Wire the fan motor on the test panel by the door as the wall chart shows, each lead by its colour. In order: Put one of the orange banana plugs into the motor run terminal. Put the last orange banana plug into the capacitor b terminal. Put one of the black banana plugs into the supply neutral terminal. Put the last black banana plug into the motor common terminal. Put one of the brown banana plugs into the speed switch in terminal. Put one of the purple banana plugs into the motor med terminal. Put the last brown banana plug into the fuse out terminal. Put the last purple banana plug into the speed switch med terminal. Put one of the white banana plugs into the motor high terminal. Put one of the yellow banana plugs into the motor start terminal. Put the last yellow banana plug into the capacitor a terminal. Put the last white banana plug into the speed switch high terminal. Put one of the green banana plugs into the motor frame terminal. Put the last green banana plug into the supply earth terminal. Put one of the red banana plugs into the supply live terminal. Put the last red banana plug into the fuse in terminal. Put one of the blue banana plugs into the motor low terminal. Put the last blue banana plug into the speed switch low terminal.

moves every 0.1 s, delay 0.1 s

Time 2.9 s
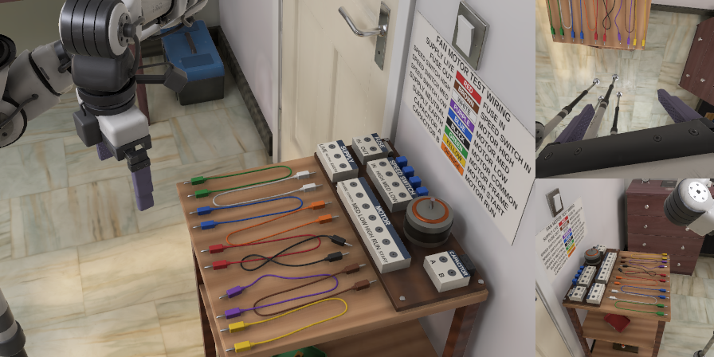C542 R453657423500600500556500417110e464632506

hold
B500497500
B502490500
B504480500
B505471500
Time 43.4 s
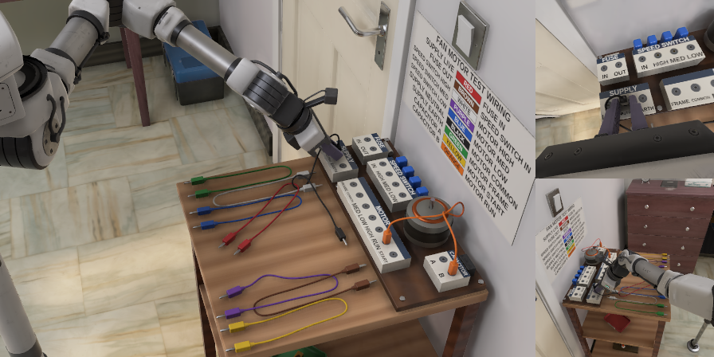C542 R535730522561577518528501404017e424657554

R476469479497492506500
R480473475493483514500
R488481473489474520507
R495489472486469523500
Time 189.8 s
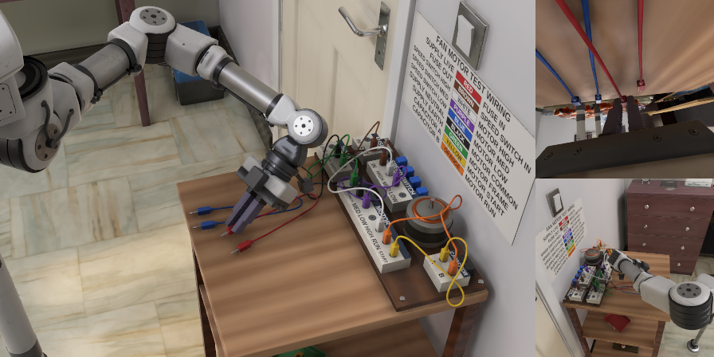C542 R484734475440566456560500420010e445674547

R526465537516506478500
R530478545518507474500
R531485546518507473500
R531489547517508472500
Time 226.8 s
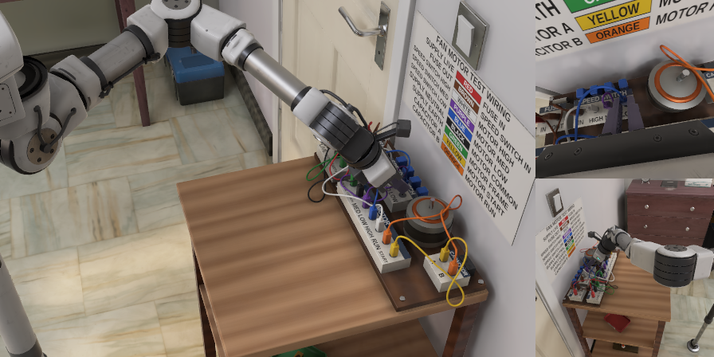C542 R565728493561577518528500404010e460660535

hold
hold
R500501501
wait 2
R500505500
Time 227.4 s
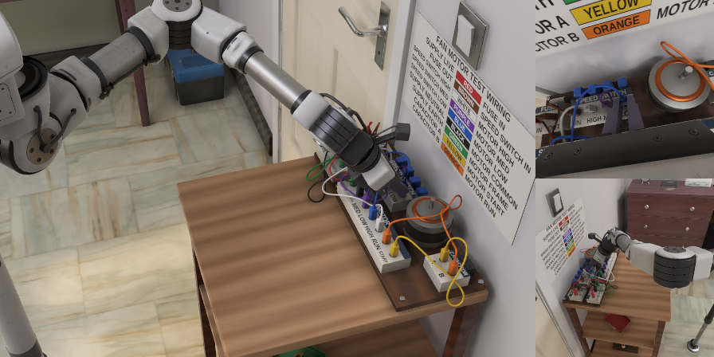C542 R565729493562577518528500404010e460660535

R500509500
R500512500
R500512500500500501500
R500512500500500502500
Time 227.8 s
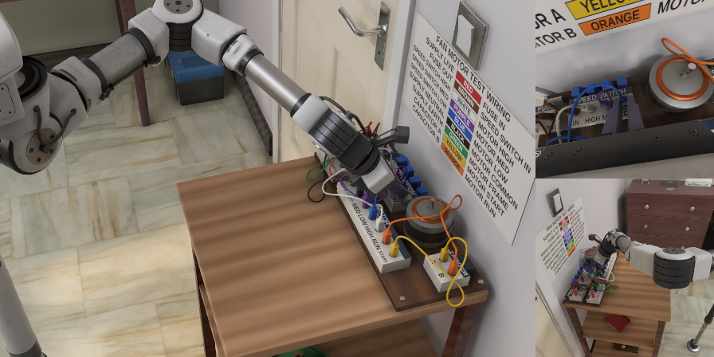C542 R565731493562576518528500404010e461661535

hold
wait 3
R500507500
R500503500500500501510
R500502500500500501507
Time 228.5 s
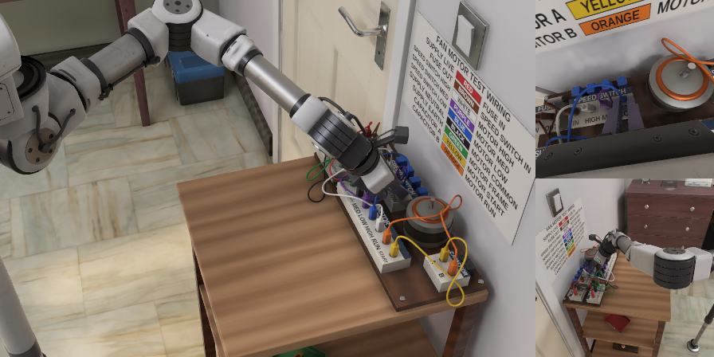C542 R565731493562576518528500404010e461661535

hold
hold
hold
hold
hold
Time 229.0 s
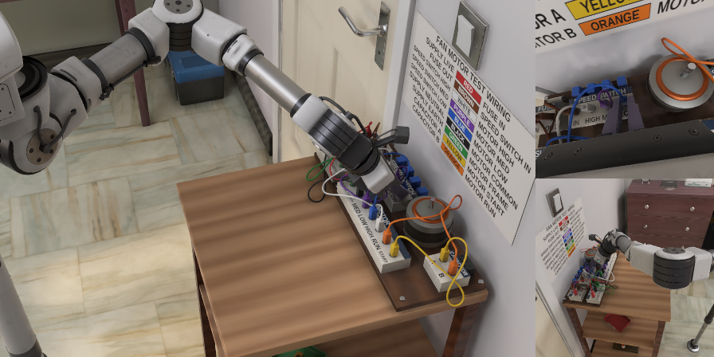C542 R565731493562576518528500404010e461661535

hold
hold
hold
R496494498
R490488497
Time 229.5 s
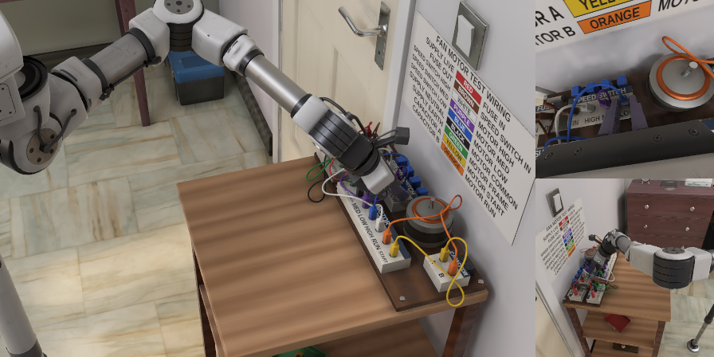C542 R565732493562577518528501404017e461661535

R481477494
R473468492499500502500
R466461491497500510500e483470505
R462459492495500518540e485469502
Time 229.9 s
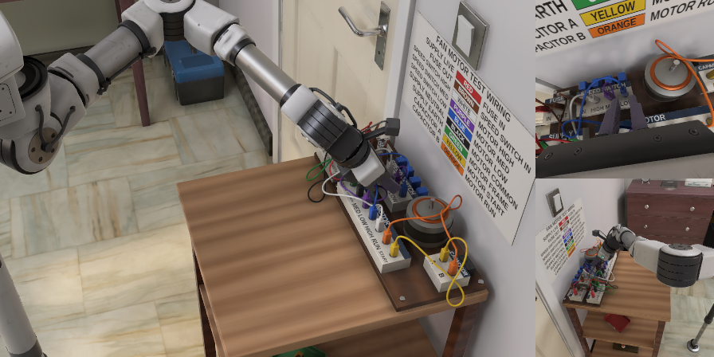C542 R559723491561577518528500404017e457655537

R460459491493500523540
R460462491492500523540
R466470494494500518540
R475479497496500511540e492497504
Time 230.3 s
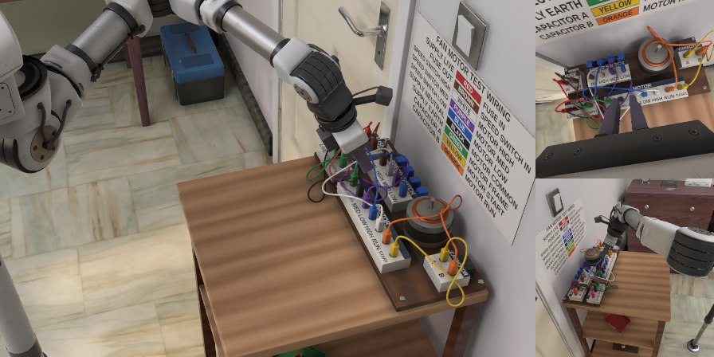C542 R543708488539592512528500404019e451644538

R484487498498500505540e494506506
R490493499499500502540e497511506
R495496500500500500540
R498499500500500500540
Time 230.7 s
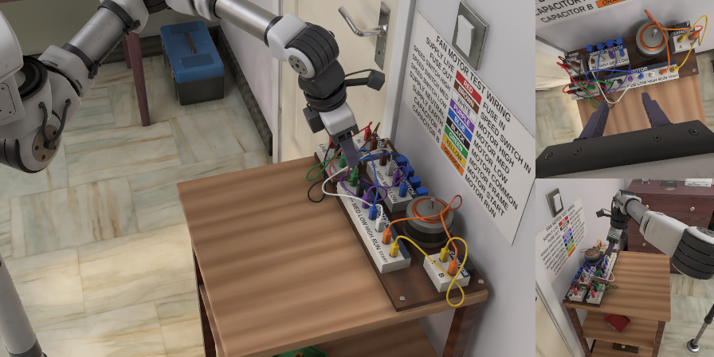C542 R536701487529595508528500404057e448644539

R500500500500500500540
hold
hold
hold
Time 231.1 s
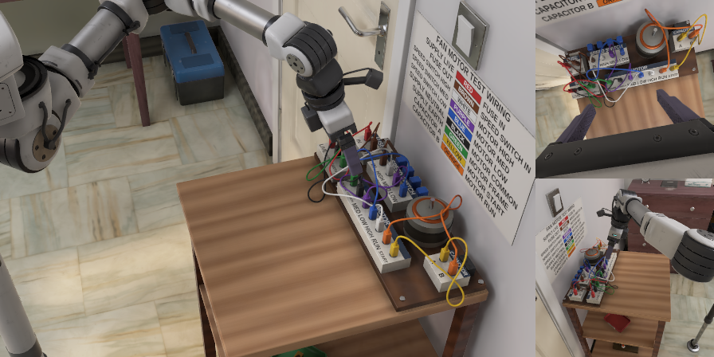C542 R535701487529595508528500404110e448645540

hold
hold
hold
hold
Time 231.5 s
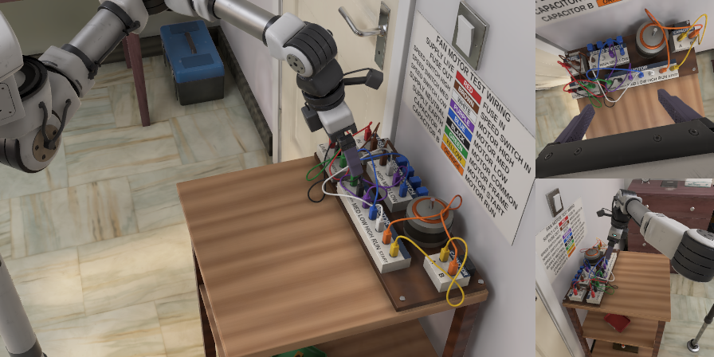C542 R535701487529595508528500404110e448645540

hold
hold
hold
hold
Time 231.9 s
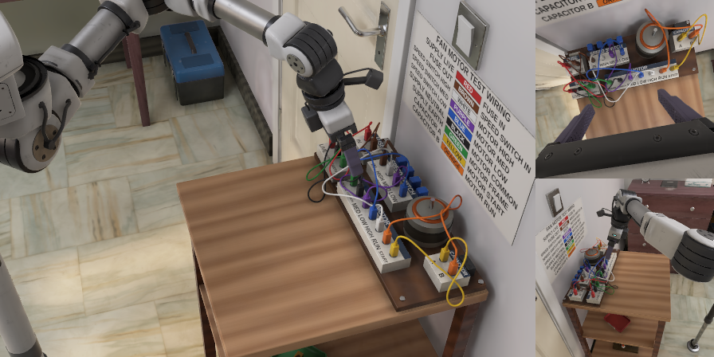C542 R535701487529595508528500404110e448645540

done
